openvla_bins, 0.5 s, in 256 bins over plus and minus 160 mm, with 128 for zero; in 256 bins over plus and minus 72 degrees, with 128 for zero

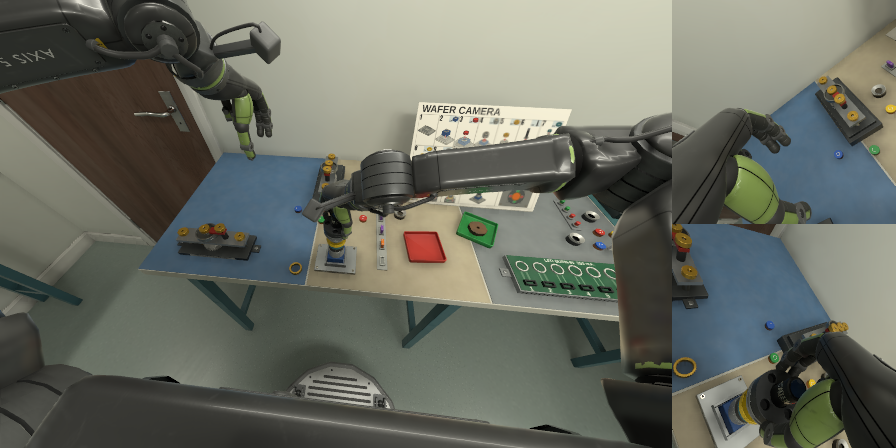R 2 -1 504, -1 63 78, -49 -68 55, 53, tips 15 13 124, 24 81 125, 6 81 125, -10 43 56, -22 42 51. L -152 -161 433, 0 64 77, -11 77 -63, 63, tips 15 -7 125, 24 -85 126, 6 -86 126, -10 -41 66, -22 -39 60. Base. Head 6 50. Camera 545, 0 -64 -77

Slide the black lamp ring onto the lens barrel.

128 128 128 128 128 128 171 128 110 130 129 139 129 128 140 130 128 128 128 128 128 128 128 128 128 128 128 128 168 128 128 128 128 128 128 128 128 128 128 128 128 128 128 128 128 128 128 128 128
